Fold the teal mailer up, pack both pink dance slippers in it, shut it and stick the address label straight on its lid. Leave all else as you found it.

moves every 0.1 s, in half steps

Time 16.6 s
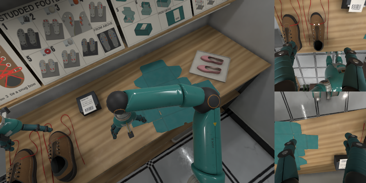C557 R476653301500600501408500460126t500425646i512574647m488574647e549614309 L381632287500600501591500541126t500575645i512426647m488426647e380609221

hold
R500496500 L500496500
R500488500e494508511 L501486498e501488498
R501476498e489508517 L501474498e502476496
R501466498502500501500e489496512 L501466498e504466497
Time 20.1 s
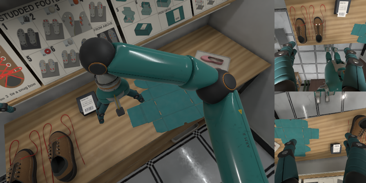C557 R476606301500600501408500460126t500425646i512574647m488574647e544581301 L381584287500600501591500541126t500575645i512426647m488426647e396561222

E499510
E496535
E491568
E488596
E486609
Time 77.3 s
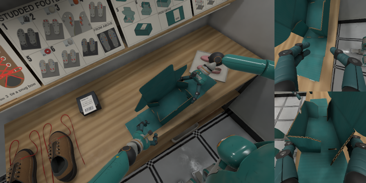C557 R550681360436567462449500586126t500428646i512577644m488577644e656640349 L500685307539565565562534429054t500536645i512465647m488465647e455597218

R509520505495502509500 L502494476517492507500
R510520503495502509500 L501494473516492508500
R509522505493500510500 L501494473515490510500
R507524504493500510500 L497496476516488513500
R507524504494500511500 L497496476518488514500
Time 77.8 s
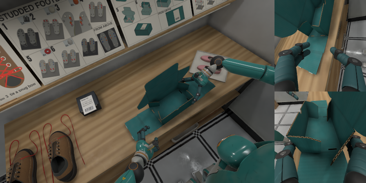C557 R552687361430558459450500586126t500428646i512577644m488577644e658647346 L499684300526558577563550441053t500536645i512465647m488465647e455608200

R507524504494500511500 L495498475518488514500
R507526504494500511500 L495500475517488516500
R507526504493500512500 L499498481514490512500
R506528506492500511500 L500498491
R505522503494500508500 L500500500502500501500
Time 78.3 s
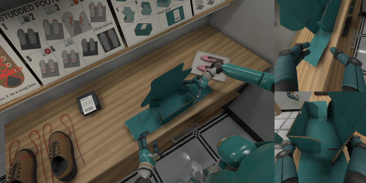C557 R554693362424547455449500586126t500428646i512577644m488577644e657654342 L498683295513550586561564454053t500536645i512465647m488465647e457612192

R502510501
hold
L500502500
hold
R502506501500500500500t500510503i500493503m500490504 L490508497502494513500
Rt500501500i500500501m500500501 L472520494509482534500
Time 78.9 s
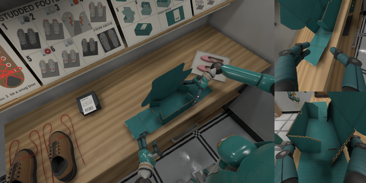C557 R554694362423545455449499586126t500428645i512577644m488577644e657656341 L497683295510550586559567455053t500536645i512465647m488465647e457613192

Rt500499500i500501500m500502499 L460530495510474549500
Rt500498500i500502500m500502498 L454536498508470554500
Rt500497500i500501500m500503498 L456532502506474548500
Rt500494497i500503498m500505496 L468526501504482536500
Rt500494497i500501499m500506496 L479516500501488523500
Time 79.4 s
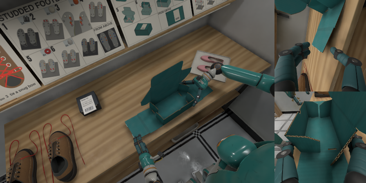C557 R554694362423545455449499586126t500422644i512583642m488582642e657656341 L485691294471539587533590471053t500536645i512465647m488465647e458631195

Rt500495497i500498500m500503498
Rt500497498i500496502m500499501 L498502499501498503500
Rt500501501i500497501m500499501
Rt500501501i500499501m500497503
Rt500501501m500501500
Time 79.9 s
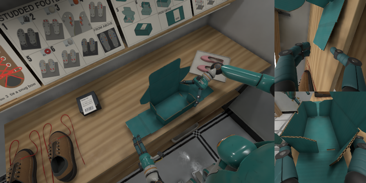C557 R554695362423545455449499586126t500416641i512583641m488583641e657656341 L484692294467537587529591472053t500536645i512465647m488465647e459634196

Rt500506502i500495502m500498501 L499500506
Rt500510504i500490504m500494502 L493502517
Rt500510504i500489504 L486504526500498500500
Rt500509504i500490504m500494502 L480506537
Rt500510504i500491504m500494502 L480500542501498498500
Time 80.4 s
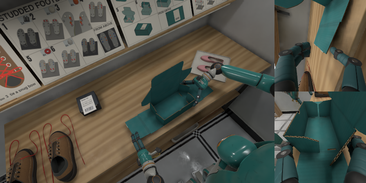C557 R554694362423545455449499586126t500422643i512578643m488578643e657656341 L482693298466537586530591472053t500536645i512465647m488465647e459636199

L487484534501498498500
R500502500t500513506i500488506m500490505 L496468520499498497500
Rt500508504i500491505m500493504 L504454514500498496500
Rt500506503i500492504m500495503 L510448510504498493500
Rt500505502i500493503m500496502 L513448509506496489500t500500501
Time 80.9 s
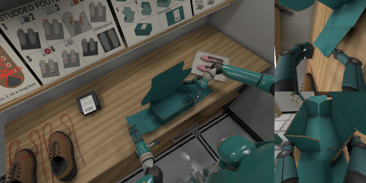C557 R554694363423545455450499586126t500423644i512579644m488578644e657656341 L481684306466538586534590474054t500536645i512465647m488465647e457632202

Rt500504502i500493503m500497502 L516448513506496485500e492478514
Ri500494503 L517450516506496480500
Rt500504502m500497501 L518456517506496476500
L520460518508500472500
Ri500495502m500499500 L519466519508502468500
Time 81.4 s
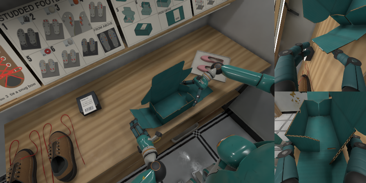C557 R554694363423545455450499586126t500422644i512579644m488577645e657656341 L486671310471539588552583481055t500537646i512465647m488465647e456627205

Rt500503501 L519472519508500468500
L520478518506498467500
L518484517504496466500t500499499
L518488517504496466500e499498511
Rt500502501 L517492516504494468500t500499499
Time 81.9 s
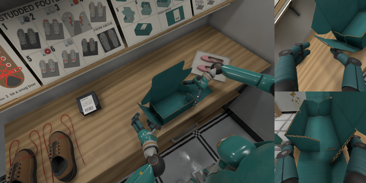C557 R554694363423545455450499586126t500423644i512579644m488578644e657656341 L491665315482541589576563487054t500536645i512465647m488465647e455626207

L517494516502494467500
L519496515502494467500
Rm500499501 L521498516502494467500
Ri500494503 L521502516497492467500
L521504516496490466500t500504501
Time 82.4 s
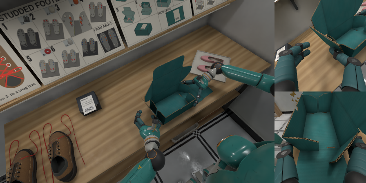C557 R555695363423545455450500586126t500420643i512582642m488578644e657656341 L496665319489545589593536493051t500533645i512465647m488465647e455629210

Rm500499500 L523506517495490468500
L521506516495490470500t500505501e503516524
L517506511496492478500
L511504508499494486500t500505501
L504504505499496493500
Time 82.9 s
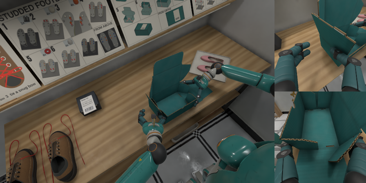C557 R555695363423545455449500586126t500418642i512584642m488578644e657656341 L501666322494550587599513500052t500535645i512465647m488465647e456633214

L502502501t500505501
L502500501500500500500
hold
hold
Rt500508504i500489505m500498501 L507504504498498499500
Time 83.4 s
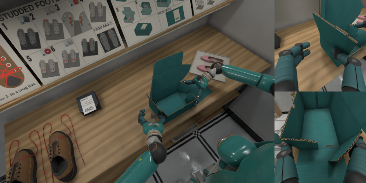C557 R555695363423545455449500586126t500418642i512584642m488578644e657656341 L501666322494550586599511500053t500536646i512465647m488465647e456633214

Rt500513506i500484507m500493503 L511506508497498496500t500505500
Rt500521508i500478509m500488505 L517510511497496494500
Rt500526509i500474510m500484506 L522512514496494491500e513540527
L523514517497494489500e517552527
Ri500477508 L521512516497494489500
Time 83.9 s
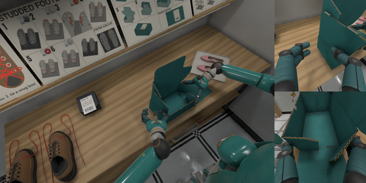C557 R555694363423545455449500586126t500422644i512578645m488575646e657656341 L505668325494553585600504504053t500536645i512465647m488465647e458640220

Ri500481506m500485504 L520510513498494492500
L518504512498496495500
L513506509t500512502
Rt500520506m500483505 Lt500515503
Lt500517503
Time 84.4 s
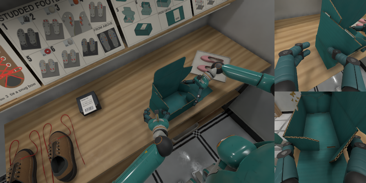C557 R555694363423546455450500587126t500423644i512579644m488576645e657655341 L507670326494554584600499507046t500528644i512465647m488465647e460644223

Lt500519503
L510502507t500520502
L514510512496498500500t500522502
L520518518489496499500t500523502
L529530522482494500500t500524502
Rt500522507m500485505 L535540528478490499500t500526502
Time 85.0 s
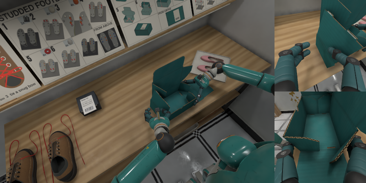C557 R556695364423546456450500587126t500424644i512579644m488576645e658655341 L509672328492560579599499510048t500531645i512465647m488465647e461646229

L532546529476484498500t500526501
Ri500484506 L521546520476480498500t500517499
Rt500520506i500484505m500487504 L512544511477478497500t500506499
Ri500484506m500487505 L505540507479476498500t500498500e545542540
Rt500519506 L499544502481474497500t500490501e550554525
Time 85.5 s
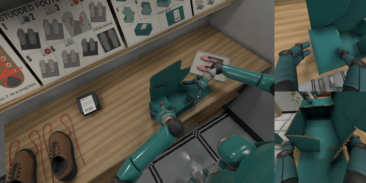C557 R555695363423546455449500586126t500424645i512578645m488576645e657656341 L514682333484574566597498526074t500556645i512465647m488465647e471655245

Rt500517506i500484506 L492560498480474499500t500486501e549556515
Rt500514505i500485506m500487505 L485570499482476504500t500483501e539544512
R497502505500500500500t500512504m500489504 L497502505500500500500t500487501i500494499m500494500e498498499
Ri500484506m500488504 Lt500485502
Rm500487504 Lt500487501i500495500
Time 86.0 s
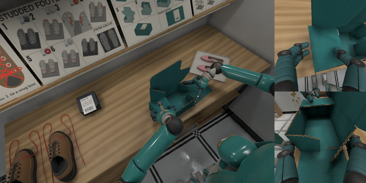C557 R555695363424546454449500586126t500424645i512578645m488576645e656655341 L515682333487577563593488534065t500544645i512461647m488461647e475660244

Rt500514505m500489504 Lt500494500
hold
R500502500 Lm500499500
Ri500488505 Lt500496500
hold
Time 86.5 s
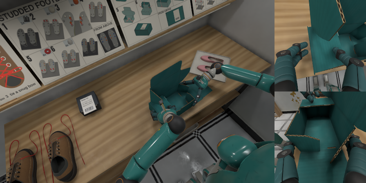C557 R555695363423546455449500586126t500424645i512578645m488576645e656655341 L516682333484577562593491535066t500542645i512459647m488459647e475659246

Rt500513504i500488504m500490503
Rt500512504m500491503
Rt500511504i500488504
Rt500512504
Rt500514505i500487505m500488504
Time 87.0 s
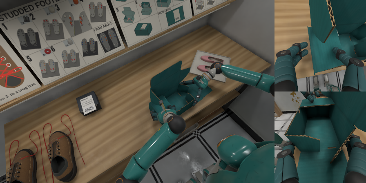C557 R555695363423546455449500586126t500424645i512578645m488576645e656655341 L515682333484577562593491535066t500543646i512459647m488459647e475659246

Rt500515505
Ri500486505
hold
Rt500510504i500490504m500492503 L496508500498500504500
Rt500503501i500497501m500498501 L494506499499502506500
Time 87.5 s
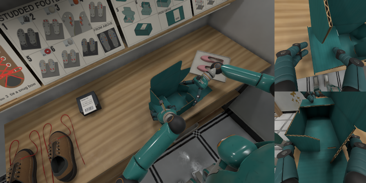C557 R555695363423546455449500586126t500424645i512578645m488576645e656655341 L515682333484576562594492534066t500543645i512459647m488459647e475659246

Rt500499499i500501499m500501499 L495504497499506511500
Rt500498499i500502499m500502499 L493500496500508513500
Rt500498499i500502499m500503499 L494498494501508514500
Ri500502499m500502499 L494498494501508514500
Rt500499499 L495498497501508512500
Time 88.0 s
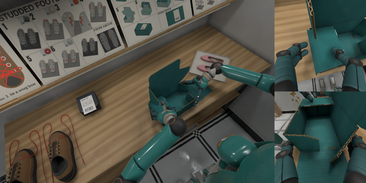C557 R555695363423546455449500586126t500421643i512583642m488580644e656655341 L514681332480574565596502528063t500539646i512459647m488459647e474658245

Rm500498500 Lt500499500
L500500500t500501500
Ri500498501
Ri500497501 Lt500502500
Rt500502501
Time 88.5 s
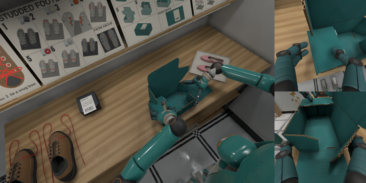C557 R555695363423546455450500586126t500420642i512583642m488579643e657655341 L514680333480573565596503526064t500540645i512459647m488459647e473657245

Ri500494502m500501500 Lt500502500
Rt500506503i500493503m500498501 L500504500t500502500
Rt500508504i500491504m500496502 Lt500502500
Rt500508504 Lt500502500
Ri500494503
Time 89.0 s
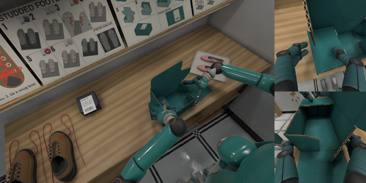C557 R555695363423546455449500586126t500423644i512578644m488577644e657655341 L514681333480573565596503526065t500541645i512459647m488459647e473657245

Rt500504502i500497502 Lt500503500
Rt500502501i500499501m500499501 Lt500501500i500501500m500501500
Rt500501500i500499500m500499500 Lt500495500i500505500m500505500
Rt500501500i500499500m500500499 L504502502t500495500
R499502497t500499499i500501499m500502499 L504502502i500505500m500505500
R501500498t500497498i500503498m500503498 L504502502m500502500
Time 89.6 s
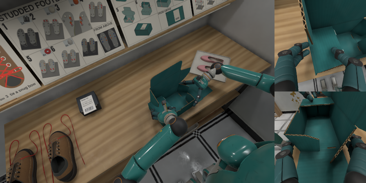C557 R555695363423546455449500586126t500422643i512579643m488578644e657655341 L515681333480573565596503526058t500538645i512463647m488463647e474657246

R503500499t500496498i500503498m500504498 L503502504t500492499i500506499m500506499
R503500499 L503500504t500487498i500510498m500510498
R501500498 L503500504
R501500498i500499500 L504500505t500504501i500497501m500498501
Rt500501500 Lt500510502i500494501m500494501
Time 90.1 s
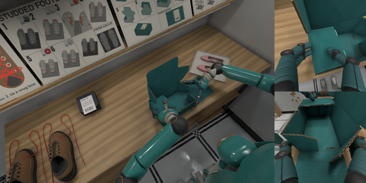C557 R555695362423546455450500586126t500417641i512584640m488581642e657656341 L516680334480574565596503526039t500527644i512472645m488470645e475658247

Lt500512502m500493501
Ri500498501 Lt500509501i500497500m500497500
hold
Rt500502501i500497501
L502506501498500499500m500501500
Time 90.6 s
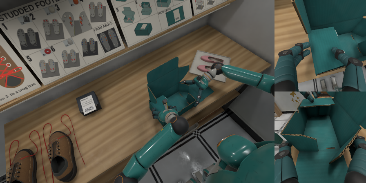C557 R555695362423546455450500586126t500417641i512584640m488581642e657656341 L516680334480574565596503526057t500540646i512465646m488464646e475658247

Ri500497502 L502512501497500496500t500501500
Ri500497502 L500520500497498494500t500499500
Rt500502501 L497526501494496494500
Ri500496502 L496528500493494496500t500498500
Rt500502501 L494524499492490498500t500498500e504502505
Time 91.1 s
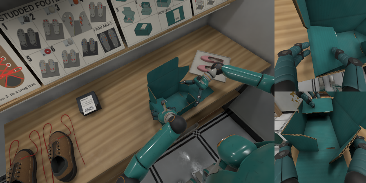C557 R555695362423546455450500586126t500418641i512584641m488581642e657655341 L516686334481577560595500530057t500539646i512464646m488465646e476660246

L494520499494492499500t500497500i500503500m500502500e502500505
Ri500496502 Lt500493499i500506500m500505500
Rt500502501 Lt500492498i500506499m500506499
Ri500495502 L498500499t500491498i500507499m500506499
Lt500495499i500506499
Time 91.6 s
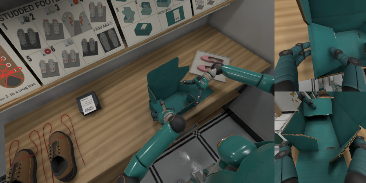C557 R555695362423546455450500586126t500418641i512583641m488581642e657656341 L515688333480579559595500532047t500534644i512467646m488470646e476660247

Rt500499499i500500501m500498501 Lm500502500
Ri500502499m500495503 L498504499498498499500t500498501i500504500m500500501
Rt500505503i500497502m500497502 L496508498498494499500t500499501i500503500
Rt500513506i500490504m500493503 L495512497498492499500i500502500m500499500
R499502502t500519508i500485506m500489504 L490516497496492500500t500501500i500501500m500499500
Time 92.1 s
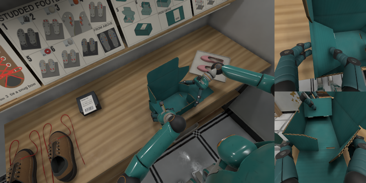C557 R555695362423546455450500586126t500420642i512583641m488578644e657656341 L514689333478579557593499536046t500534645i512470646m488470646e477661247

Rm500488504 L490516497496492500500t500501500
Rt500516505i500487505m500487504 L491514495498492499500t500502500i500496500m500495500
R499502502t500519506i500485506m500482506 L493512496498494499500t500502500i500495500
Rt500517506i500487506m500484506 L495510497497494501500t500502500i500496500
Rt500514506i500490505m500489505 Lt500502500
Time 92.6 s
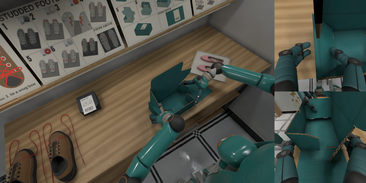C557 R555695363423546455449500586126t500424645i512577645m488574646e657655341 L512692332475581554591500542053t500536645i512466646m488466646e478662246

Rt500511505i500493504m500492504 L497504501
Rt500513505i500492503m500490504
Rt500512504i500492503m500490503
Rt500511504i500493503m500491503 Lt500501500i500502500m500502500
Rt500510504m500492503 L497502501500498500500i500505500m500505500
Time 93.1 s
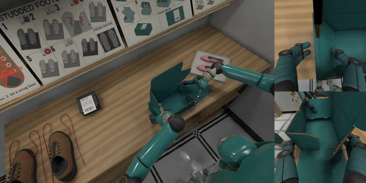C557 R555695363423546455449500586126t500423645i512577645m488574646e657655341 L512693332475581553591500542054t500538645i512466646m488466646e478662246

L496504500502496501500t500500501e507512495
L496508500502494501500i500505500m500505500e514522491
Rt500509503i500494502 L494512499504492502500t500500501i500505500m500505500e516524491
Rm500493502 L493514501504492502500i500505500m500505500e517522489
Rt500508503i500495502 L491512500504492502500t500500499i500505500m500505500e518522492
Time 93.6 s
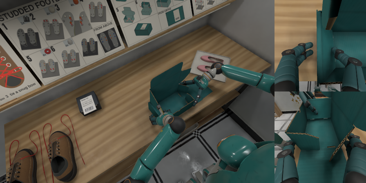C557 R555695363423546455449500586126t500423645i512578645m488575646e657655341 L510695331471579554588500548048t500539646i512474646m488474646e481667244

Rt500509503 L493510501504492502500i500505500m500504500e518520492
Rt500510504i500493503m500491503 L493512501503492504500i500505500m500504500e518520492
Rt500512504i500491503m500489504 L493508501503494504500i500504500m500504500e517518493
Lt500500501i500504500m500504500e514516494
L498504499500498500500i500504500m500504500
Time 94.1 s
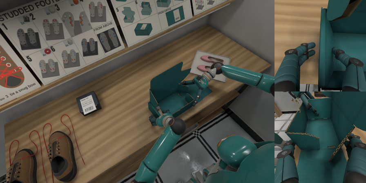C557 R555695363423546455450500586126t500424645i512577644m488575646e657656341 L509697331467578554585500552043t500540645i512480646m488479646e486672242

Rt500512504m500488504 Li500504500m500504500
Li500504500m500504500
Li500504500m500504500
Lt500500499i500504500m500504500
Li500504500m500504500
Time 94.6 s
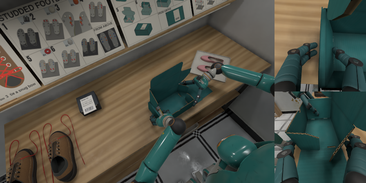C557 R555695363423546455450500586126t500424645i512577644m488575646e657655341 L509697331467578554585500553039t500541646i512485646m488485646e486673242

Li500504500m500504500
Li500504500m500504500
Li500505500m500504500
Li500505500m500504500
Rt500511504i500492503m500489504 Li500505500m500505500
Li500499500m500505500
